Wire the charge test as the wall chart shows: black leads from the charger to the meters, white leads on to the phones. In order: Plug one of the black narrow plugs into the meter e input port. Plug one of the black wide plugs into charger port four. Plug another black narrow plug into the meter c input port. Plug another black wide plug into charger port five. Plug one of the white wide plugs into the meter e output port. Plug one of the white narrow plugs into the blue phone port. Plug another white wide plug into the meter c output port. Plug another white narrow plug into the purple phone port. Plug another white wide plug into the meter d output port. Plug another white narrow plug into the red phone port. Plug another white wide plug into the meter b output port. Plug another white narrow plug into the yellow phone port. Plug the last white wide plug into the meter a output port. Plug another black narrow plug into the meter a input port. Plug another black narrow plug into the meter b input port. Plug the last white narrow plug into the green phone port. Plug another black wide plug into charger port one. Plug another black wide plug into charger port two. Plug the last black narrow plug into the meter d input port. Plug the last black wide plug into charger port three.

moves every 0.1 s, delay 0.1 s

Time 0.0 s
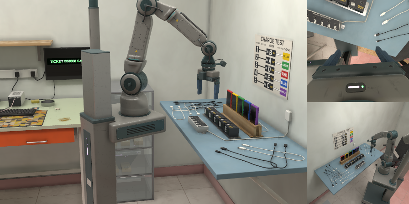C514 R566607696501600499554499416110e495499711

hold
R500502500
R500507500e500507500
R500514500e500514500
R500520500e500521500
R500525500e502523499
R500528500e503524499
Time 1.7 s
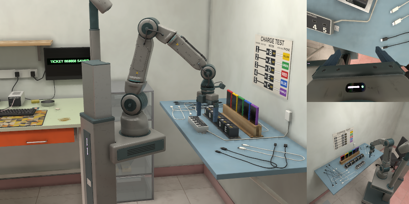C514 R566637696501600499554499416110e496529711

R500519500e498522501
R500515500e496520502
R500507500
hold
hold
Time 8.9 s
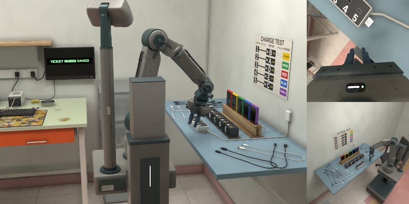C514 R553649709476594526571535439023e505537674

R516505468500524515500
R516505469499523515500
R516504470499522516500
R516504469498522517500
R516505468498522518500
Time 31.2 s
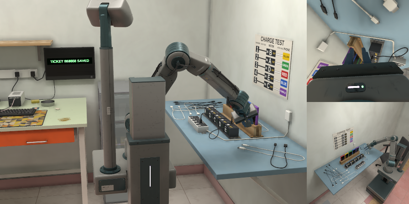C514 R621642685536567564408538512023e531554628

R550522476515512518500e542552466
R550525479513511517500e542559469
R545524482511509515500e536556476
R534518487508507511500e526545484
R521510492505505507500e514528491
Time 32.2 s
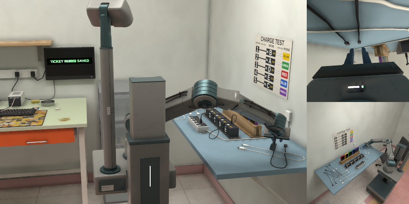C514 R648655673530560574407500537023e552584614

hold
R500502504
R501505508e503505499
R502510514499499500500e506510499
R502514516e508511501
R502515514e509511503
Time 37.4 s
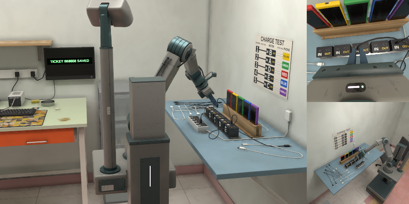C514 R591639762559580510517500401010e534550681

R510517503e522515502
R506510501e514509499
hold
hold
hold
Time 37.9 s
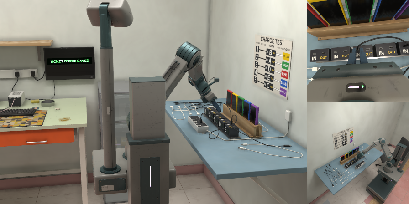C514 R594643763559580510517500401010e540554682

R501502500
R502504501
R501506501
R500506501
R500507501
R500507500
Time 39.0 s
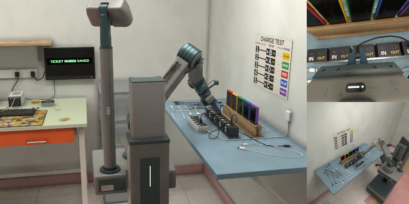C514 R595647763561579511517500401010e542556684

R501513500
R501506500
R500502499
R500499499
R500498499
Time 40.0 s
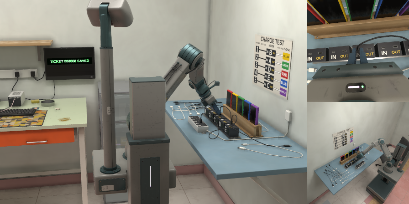C514 R595648763559580510517500402010e543556683

hold
hold
R498499500
R496496499
R492490498
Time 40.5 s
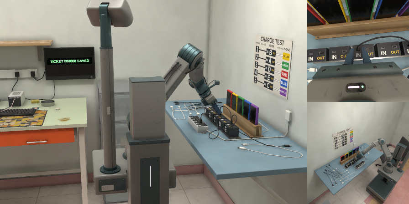C514 R594647763559580510517500402023e542555683

R488483498
R485476497
R484471497
R487472498e478485493
R491479499e483489496
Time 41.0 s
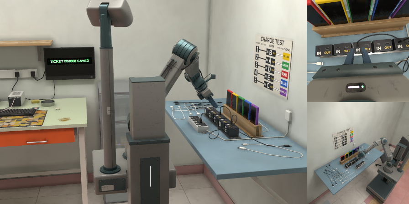C514 R588635762559580510517500402023e534549679

R495488500e491494498
hold
hold
R500500500
hold
B501500500
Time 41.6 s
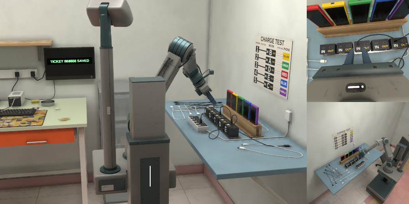C514 R586632761559580510517500401023e531547679

B510500500
B524500500
B538500500
B542500500
B535500500
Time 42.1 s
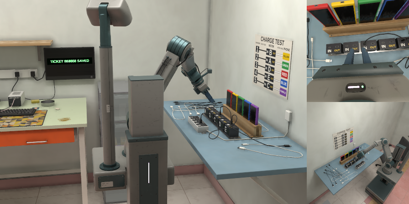C514 R584632774559580510517500402023e529547691

B519500500
hold
hold
hold
hold
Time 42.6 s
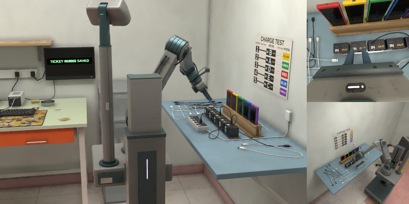C514 R583632778559580510517500401023e528547695

hold
hold
R501492495499499500503
R503483489498497499500
R505470480497496499500
R507462473495494499500
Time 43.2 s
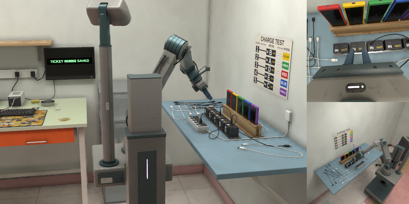C514 R584628776559580510520498402023e524545691

R510457468493492498500
R511459467491489497500
R513471468488485496500
R515483469485482495500
R517492471483480495500
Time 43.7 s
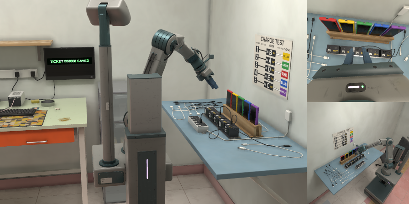C514 R589610760561578510537482409026e510539680

R517495473482479495500e491498489
R517496473481479495500
R517497472480479494500
R518497471480478494500
R518498471480478495500
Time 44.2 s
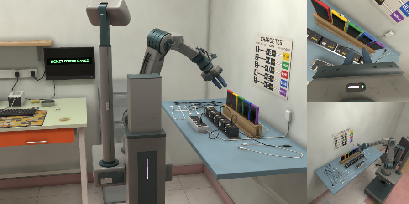C514 R598607746565575508562452438026e507538674

R518500472480479495500
R518502473479479495500
R518504475480480495500
R517505475481481495500
R517506475480481495500
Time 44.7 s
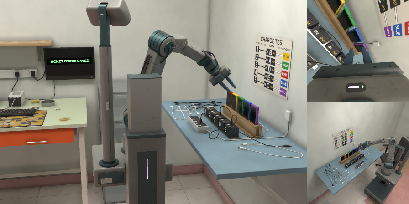C514 R608608731570571507572431488026e511540665

R518506474479480495500
R519506473478480495500
R519506473478481495500
R517505475479482495500
R517506476480482495500
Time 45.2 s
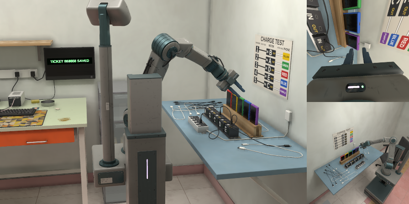C514 R616611719573568506563430533026e514543657

R518508474479482496500
R520512473478482496500
R522514472477482495500
R522516472477481495500e508505494
R521517472476482496500e507503499
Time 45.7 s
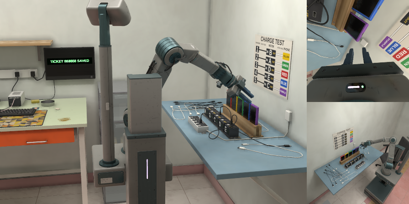C514 R626617706577564505540446574026e519547651

R521517472476482496500e509505497
R521516473477483496500
R521517473479485496500e512509493
R522523475481487496500e517513491
R524531474484489497500
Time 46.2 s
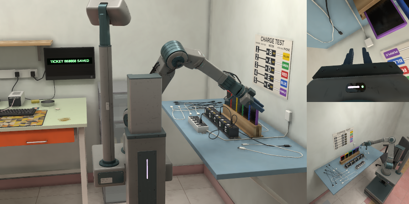C514 R637625693580560503512479597026e525551648

R527542474488492498500
R528549474491494498500
R526550477493495499500
R523545479495496499500
R518535484496498499500
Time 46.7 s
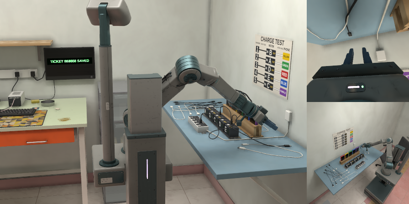C514 R650648680581558503498497600026e541569637

R512525489497499499500
R506512495
R502504498
hold
hold
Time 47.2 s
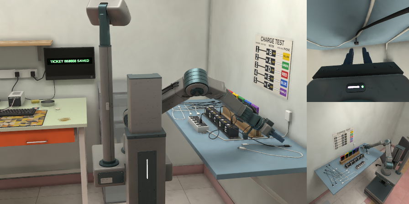C514 R655657677582557502497500600026e545576634

hold
hold
R503501499500500498500e502504498
R507504498500501495500e506510496
R512508497500502493500
R515511498500502493500
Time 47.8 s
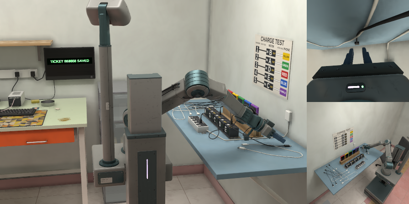C514 R657658676585553501498500600026e547580632

R513513498500502495500
R508513499500501497500
R503509500
R501505500
hold
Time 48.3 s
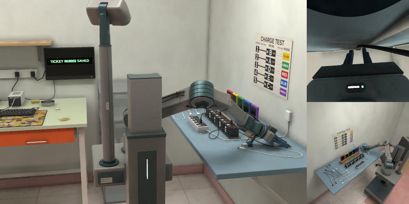C514 R661663675587549500500500600026e551588630

hold
R500501500500500500473
hold
R500501501
hold
Re501493507
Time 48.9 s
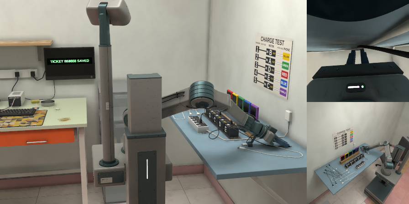C514 R661663675588548500500501600014e551588630

Re502483518
Re502475527
Re503475531
R500501501e503477532
Re503480532
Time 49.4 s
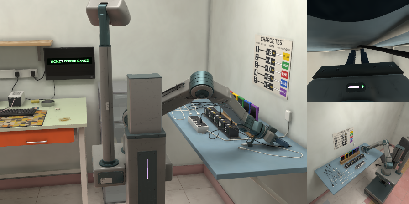C514 R661663675588548500500501600014e551578642

R500499501e501483527
R500493501
R499485501501500500500
R496476502503501501500
R489473507507504502500
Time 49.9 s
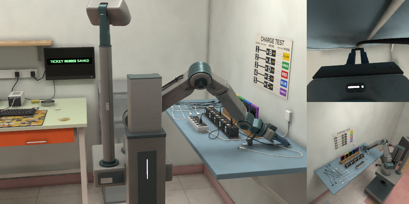C514 R660658676587549500500499600014e549570649

R480476513514508503500
R471483517520511504500
R466488519523513505500
R464489519524514505500
R463489514523515506500
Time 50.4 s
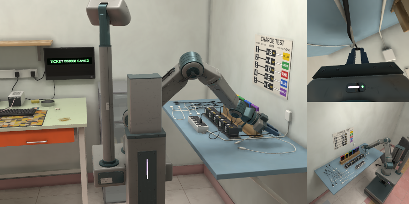C514 R646649684584555501520468592014e539560651

R463489505523515506500e472479500
R461489499523515506500e468479498
R459489494523516506500e464479497
R457488492524517506500e460479500
R457487492523518506500e458478504
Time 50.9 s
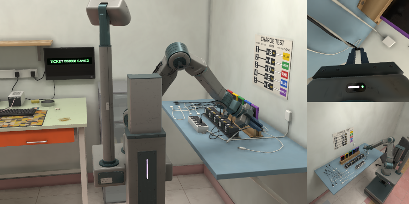C514 R626643683578562502547439563014e522549650

R457488492523518506500e456478510
R459488494522518506500e456478519
R461487499522518506500
R464486507521518507500
R468487516520518507500
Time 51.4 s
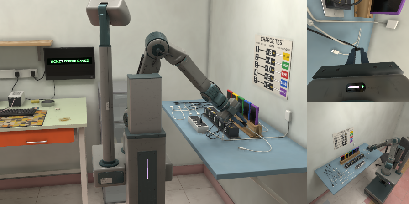C514 R606637682572569504568429518014e500538661

R473486523519518506500
R474486526518518505500e464495601
R472486528518519506500e463507604
R470489529519520508500e463519599
R471491530520521507500
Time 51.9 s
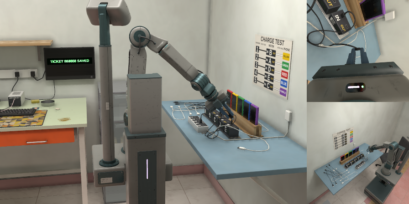C514 R592629695565575505573438473015e481538708

R472499531519522507500
R472505533519522507500
R473510534519522507500
R473512534518523507500
R473512533517522507500
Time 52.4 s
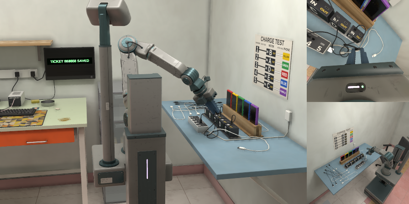C514 R578632711558581506560462430015e466554738

R474512533516522507500e475528526
R475512532517522507500e475527522
R474513533516523508500e475529521
R477514532515522507500
R482515529513520506500
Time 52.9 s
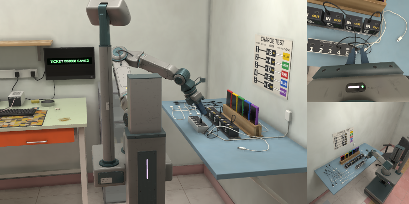C514 R565638727550586507531490405015e453569750

R493519520509514505500
R503522513505508503500
R509519505
R509513502
R505506501
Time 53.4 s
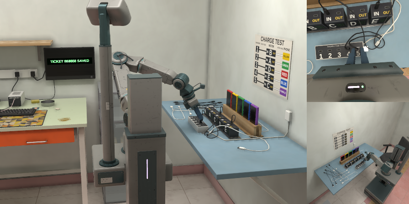C514 R565647733548588508517500401015e456573754

R502503500
hold
hold
hold
hold
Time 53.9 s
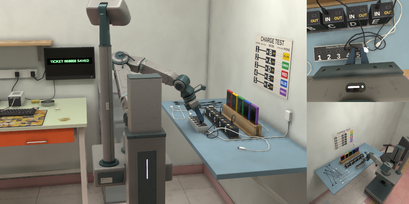C514 R566648734548588508517500401015e456573754

hold
hold
R501501501
R501502502
R501504502
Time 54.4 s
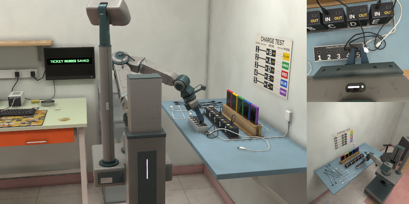C514 R566648734548588508517500401015e457573754

R501506501
R500508500
R500508499
R500508499
R500510500
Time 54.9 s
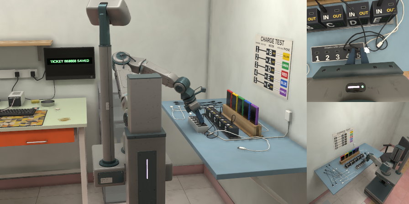C514 R566651734548587508517500401015e458573755

R500512500
R500514500
R500513500
hold
R500505500
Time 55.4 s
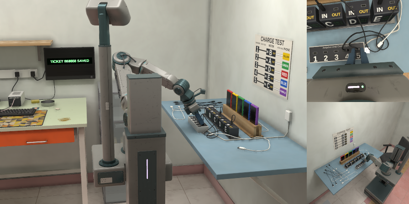C514 R566653734549587509517500401015e458574755

R500501500
R500499500
R500497500
R500497500500500501500
hold
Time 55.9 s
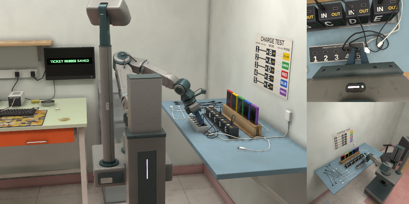C514 R566653734547588508517500401015e459573755

hold
R500497500500500499510
R500497500500500499509
hold
hold
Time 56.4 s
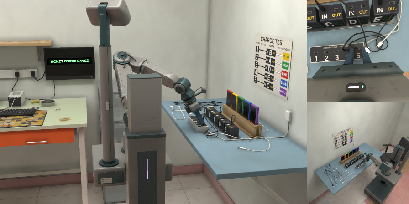C514 R566652734547588508517500401024e458573755

R499500500
R497496500
R495491499
R491483499
R488476498
R487468498
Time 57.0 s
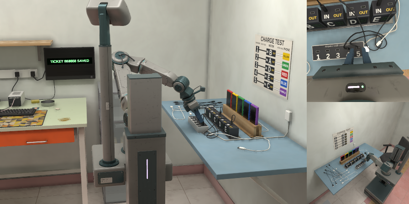C514 R563647734547588508517500402024e453572752

R488463498
R492459499
R495457500
R498464500
R499475500
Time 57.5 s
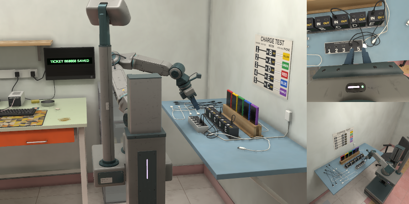C514 R559626733547588508517500401024e445572749

R500488500
hold
hold
hold
hold
B501500500
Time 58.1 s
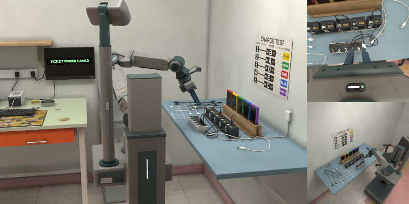C514 R559623733547588508517500401024e445572748

B510500500
B525500500
B539500500
B543500499
B535500499
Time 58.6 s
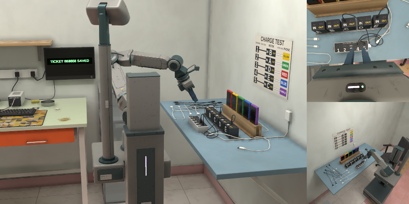C514 R556623746547588508517500401024e443572761

B519500500
hold
hold
hold
hold
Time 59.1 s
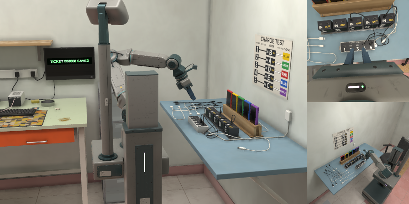C514 R556623750547588508517500401024e442572766

hold
R504499494502502503495
R510498486504505506500
R520500473508509511500
R526503464510512516500
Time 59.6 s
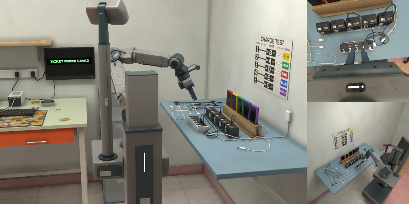C514 R559623745541591510511506401019e451566765

R531508457512514520500
R532513455511515521500e585464470
R530516456510515520500
R528517458508515519500e577483465
R526517462506514518500e573495471
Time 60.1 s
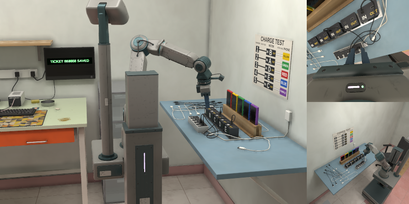C514 R574629724511597520481522404019e491551751

R525517464504513517500e574514488
R524520464504513517500e578532500
R526526462503514518500e582540495
R525528462503513518500
R519524470502510514500
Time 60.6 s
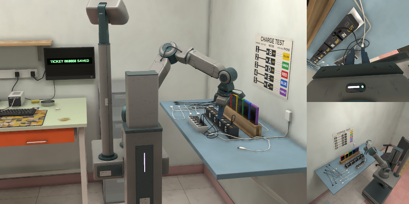C514 R587640706486595526453517413019e530564746

R511517482501506509500
R505508492500503504500
hold
hold
hold
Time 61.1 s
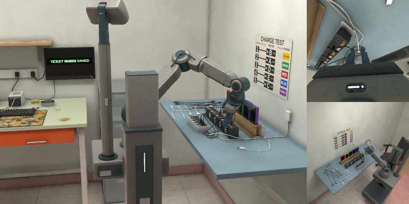C514 R590644701480594528447514416019e539569742

R498504502
R497510503
R495517505
R495521505500500499500
R494522506
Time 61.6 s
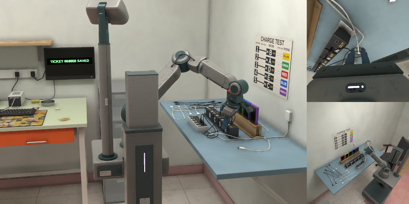C514 R589650702480594528447514416019e539571744

R495521506
R496519506
R496516505
R497512503
R498508502
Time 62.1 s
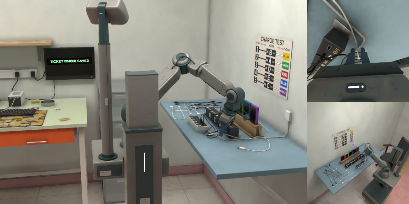C514 R587659705481594528447514416019e539574747

R499505501
hold
R500500500
R500499500500500500497
hold
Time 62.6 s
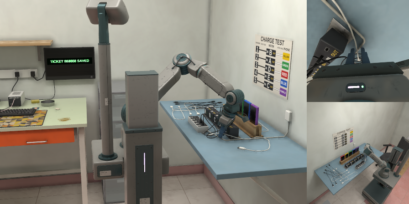C514 R586660705481594528447514416016e539574747

R500500500500500500497
hold
R500500500500500500497
hold
R500500500500500500497
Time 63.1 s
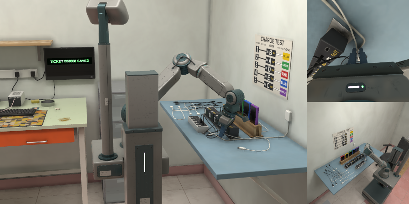C514 R586660705481594528447514416003e539574747

hold
R500500500500500500497
hold
hold
hold
R503495495
